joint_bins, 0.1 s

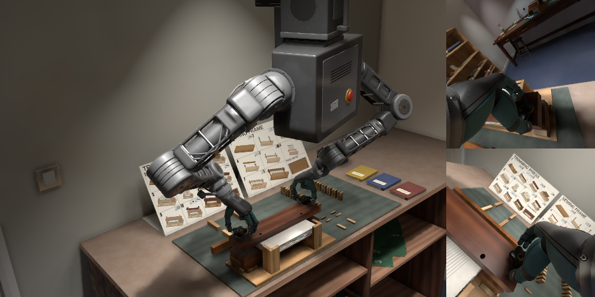R joints -40 41 -59 130 -55 -72 86, 95 -117 160, 0 0 -100, 100 -9 0, 58, tips 15 10 124, 24 83 125, 7 83 125, -10 40 66. L joints 40 56 -92 118 80 -75 -106, 178 191 160, 0 0 -100, 97 23 0, 58, tips 15 -10 125, 24 -84 125, 7 -84 125, -10 -40 66. Torso joints 755. Base. Camera -661 1316 1059, 57 -72 -39, -80 -60 -6

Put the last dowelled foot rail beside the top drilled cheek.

126 130 128 135 127 124 124 153 128 128 128 128 128 128 128 128 128 128 128 128 130 131 130 134 130 125 131 135 128 124 128 128 133 128 128 133 128 128 128 128 128 128 128 128
